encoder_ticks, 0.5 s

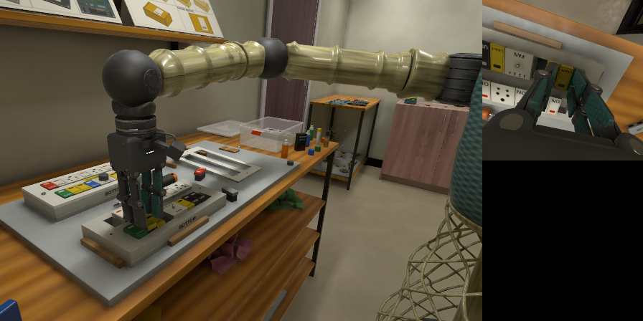R joints 94 29 82 78 95 85 -84, 882 -102 866, -1 0 -100, 73 68 -1, 27. Torso joints 563. Base. Camera 841 389 1138, -26 -91 -34, -97 25 5
3118,2374,2980,2938,3129,3016,1093,27,563,0,0,2048

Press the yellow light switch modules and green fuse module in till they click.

3122,2373,2981,2938,3132,3020,1093,27,563,0,0,2048
